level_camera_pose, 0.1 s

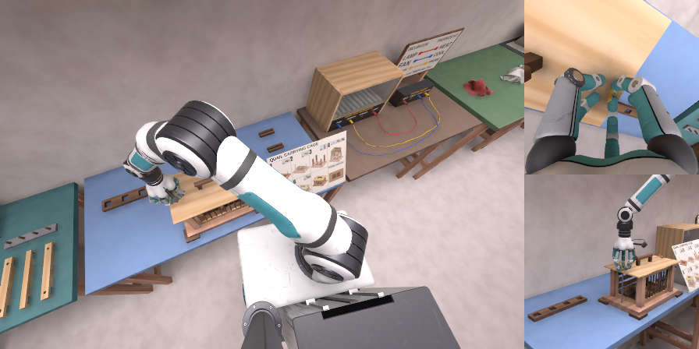R -377 780 342, 0 100 0, -100 0 9, 39, tips 0 -28 146, 15 -7 146, 22 30 146, -8 15 147, -27 -9 146. Base. Camera 1004, 0 87 50, 100 0 0
R406695336500600500400500509039t500500500i500500500m500500500r500500500l500500500 B500500500

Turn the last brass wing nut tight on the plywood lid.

R406695335500600500413500550038i501503501m500500499r498497500
